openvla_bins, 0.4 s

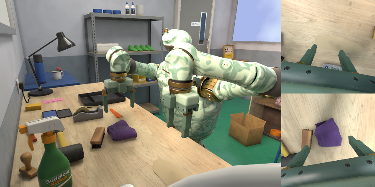R -90 57 791, -1 95 30, 88 -14 45, 110. L 112 106 565, 0 95 30, 47 27 -84, 62. Base. Camera 1319, 0 -95 -30

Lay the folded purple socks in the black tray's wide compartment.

130 147 129 128 128 128 254 128 128 128 128 128 128 143 128 128 128
